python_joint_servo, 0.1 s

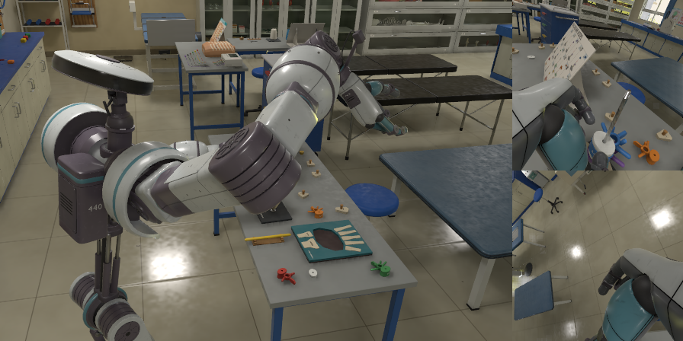R joints 31 122 7 122 -95 89 16, 482 -561 817, 91 -27 -32, -42 -60 -68, 55, tips 22 3 153, 22 103 153, 9 55 93. L joints 49 41 -49 91 23 -49 102, 840 201 200, 41 -57 -72, -79 -61 4, 31, tips 24 -23 135, 24 -94 137, 9 -54 93. Torso joints 562. Base. Camera -526 -1087 1210, 63 63 -46, 72 -69 3
right.servo_j([0.536, 2.133, 0.125, 2.132, -1.660, 1.557, 0.286])
right.gripper.move(0.055)
right.move_thumb(0.022, 0.003, 0.153)
right.move_index(0.022, 0.103, 0.153)
right.move_middle(0.009, 0.055, 0.093)
left.servo_j([0.857, 0.713, -0.862, 1.594, 0.397, -0.858, 1.777])
left.gripper.move(0.031)
left.move_thumb(0.024, -0.023, 0.135)
left.move_index(0.024, -0.094, 0.137)
left.move_middle(0.009, -0.054, 0.093)
torso.move(0.562)
base.move(0.000, 0.000, 0.000)

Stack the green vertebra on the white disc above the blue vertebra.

right.servo_j([0.466, 2.086, 0.186, 2.094, -1.596, 1.485, 0.377])
right.gripper.move(0.043)
right.move_thumb(0.022, 0.013, 0.150)
right.move_index(0.023, 0.096, 0.141)
left.servo_j([0.851, 0.729, -0.856, 1.611, 0.405, -0.860, 1.777])
